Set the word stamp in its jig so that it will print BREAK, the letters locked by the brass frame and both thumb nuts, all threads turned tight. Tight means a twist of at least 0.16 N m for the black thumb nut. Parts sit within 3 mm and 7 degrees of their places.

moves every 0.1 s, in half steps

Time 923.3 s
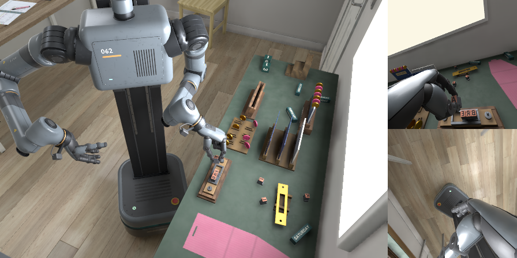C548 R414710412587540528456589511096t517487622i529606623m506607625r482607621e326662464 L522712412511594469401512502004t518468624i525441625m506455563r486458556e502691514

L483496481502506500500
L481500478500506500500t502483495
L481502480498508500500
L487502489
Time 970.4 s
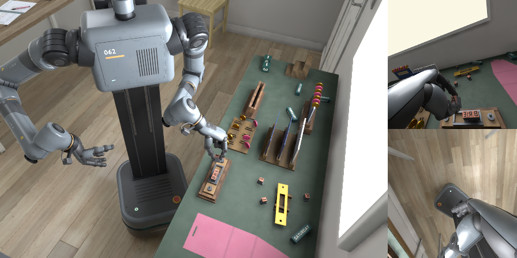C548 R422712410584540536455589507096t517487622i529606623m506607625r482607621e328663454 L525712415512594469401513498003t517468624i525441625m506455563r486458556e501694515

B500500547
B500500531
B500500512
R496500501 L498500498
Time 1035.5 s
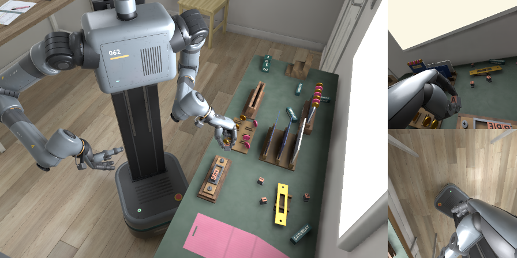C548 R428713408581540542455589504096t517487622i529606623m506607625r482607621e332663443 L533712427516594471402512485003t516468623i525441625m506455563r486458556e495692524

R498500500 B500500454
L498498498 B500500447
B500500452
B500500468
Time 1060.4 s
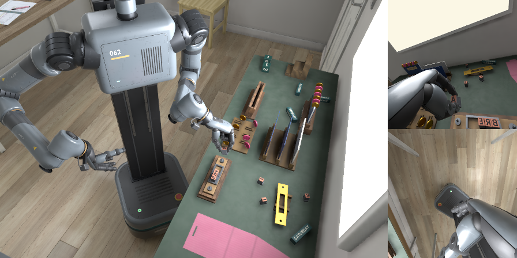C548 R430714408581540544455589503096t517487622i529606623m506607625r482607621e333664441 L530712422514594470401512490003t517468623i525440625m506455563r486458556e496694521

hold
R500500500
hold
hold
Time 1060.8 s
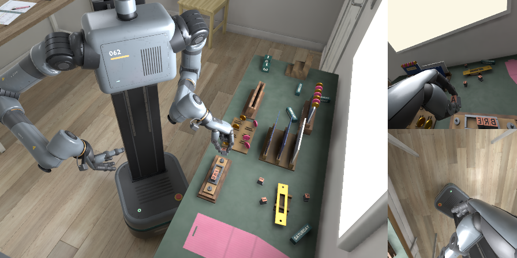C548 R430714408581540543455589503096t517487622i529606623m506607625r482607621e333664442 L530712422514594470401512491003t517468623i525440625m506455563r486458556e497694521

L500500502
L507498511502496500500
L513496520502494500500
L516498523500492500500
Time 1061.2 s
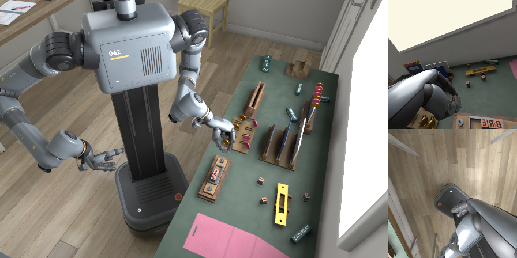C548 R430714408581540543455589503096t517487622i529606623m506607625r482607621e333664442 L532711425515594471401512488003t517468623i525440625m506455563r486458556e496693522

L516502523500492500500
L509502514
hold
hold
hold
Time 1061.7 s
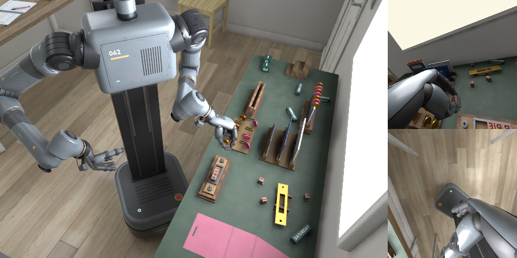C548 R430714408581540543455589503096t517487622i529606623m506607625r482607621e333664442 L534712427516594471402512485003t517468623i525440625m506455563r486458556e496692524

Lt503484495i499515495 B500500494
B500500480
B500500462
R498500500 L498500498 B500500449
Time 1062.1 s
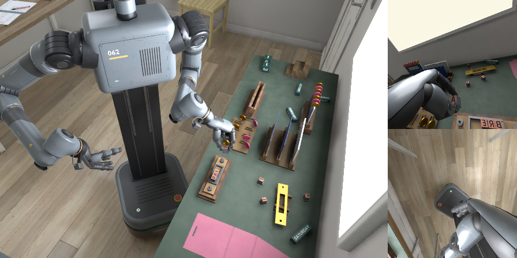C548 R426714409583540539455589506096t517487622i529606623m506607625r482607621e331664448 L530712422514594470401512491003t516467623i525440625m506455563r486458556e498692521

B500500448
R498500500 B500500459
B500500479
L502500502
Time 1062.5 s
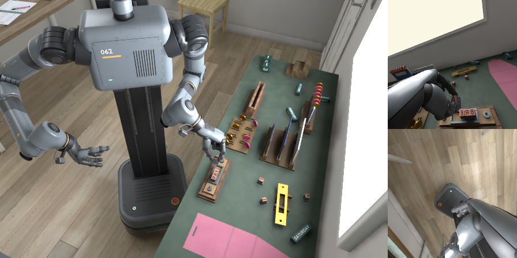C548 R416714411588540528456589511096t517487622i529606623m506607625r482607621e327664462 L521712411511594469401512503003t516467623i525440625m506455563r486458556e502692513

R504500499
L502500502
hold
hold
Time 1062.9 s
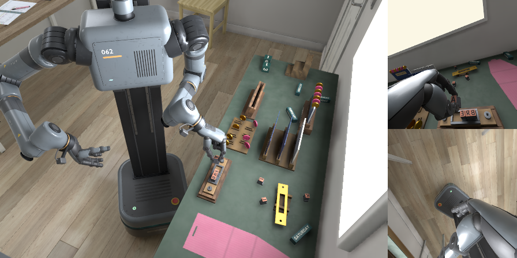C548 R417714411587540528456589511096t517487622i529606623m506607625r482607621e327664461 L522712412511594469401512502003t516467623i525440625m506455563r486458556e502692514

hold
hold
L492498492500504500500
L484496483500506500500
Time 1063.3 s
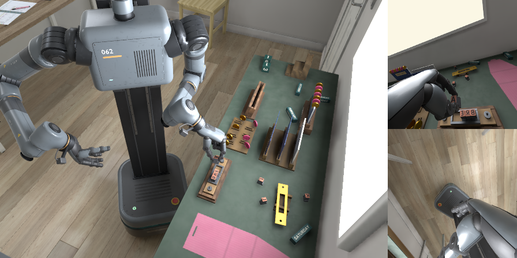C548 R417714411587540528456589511096t517487622i529606623m506607625r482607621e327664461 L521712411510594469401512504003t516467623i525440625m506455563r486458556e502692513

L481500478500506500500
L481502480500508500500
L489502488
hold
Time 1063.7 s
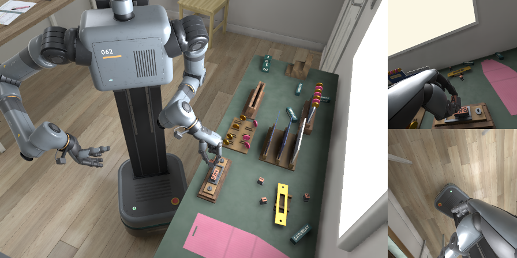C548 R416714411587540528456589511096t517487622i529606623m506607625r482607621e327664461 L518712408509594468401512508003t516467623i525440625m506455563r486458556e501694510

L500500500498500500500
hold
hold
B500500502
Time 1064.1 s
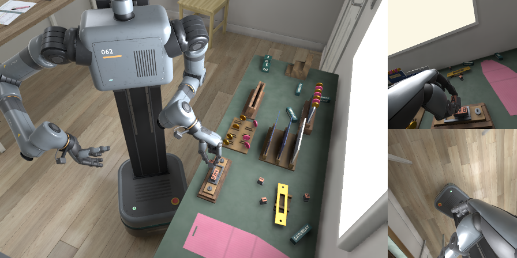C548 R416714411587540528456589511096t517487622i529606623m506607625r482607621e327664461 L518712407509594468401512508003t516467623i525440625m506455563r486458556e501694510

B500500511
B500500529
R502500500 L502500502t505485495i499516493 B500500546
B500500553
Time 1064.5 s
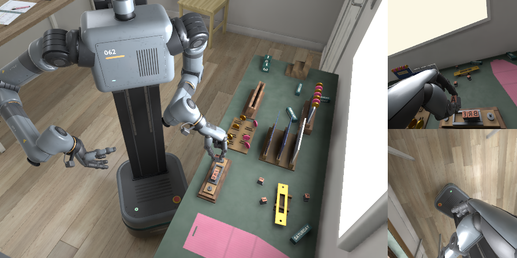C548 R424714409584540537455589507096t517487622i529606623m506607625r482607621e329664453 L525712415512594469401512498003t517468623i525441625m506455563r486458556e499694515

B500500547
B500500532
B500500513
R496500501 L498498498
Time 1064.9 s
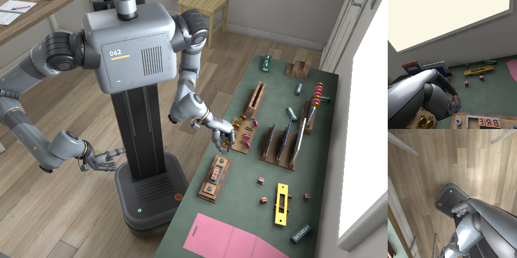C548 R430714408581540544454589503096t517487622i529606623m506607625r482607621e333664441 L531712423515594470401512490003t517468623i525441625m506455563r486458556e496693521

hold
hold
hold
hold
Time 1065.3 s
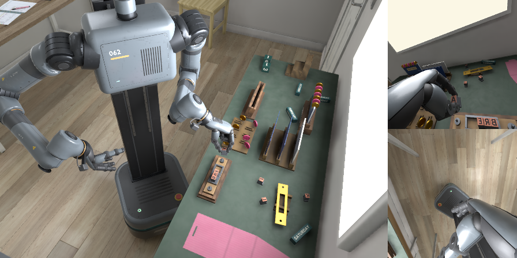C548 R430714408581540543455589503096t517487622i529606623m506607625r482607621e333664442 L530712422515594470401512491003t517468623i525441625m506455563r486458556e496694521

hold
L506498509500496500500
L513496520502494500500
L516500525502492500500
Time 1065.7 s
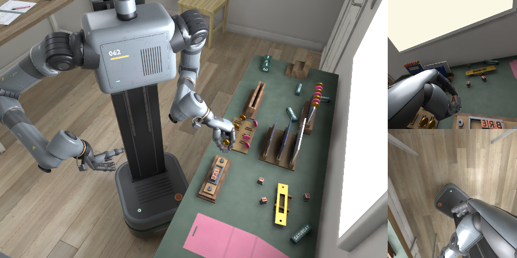C548 R430714408581540543455589503096t517487622i529606623m506607625r482607621e333664442 L532711425516594471402512488003t517468623i525441625m506455563r486458556e496693522

L516504523500492500500
L509502514
hold
hold
hold
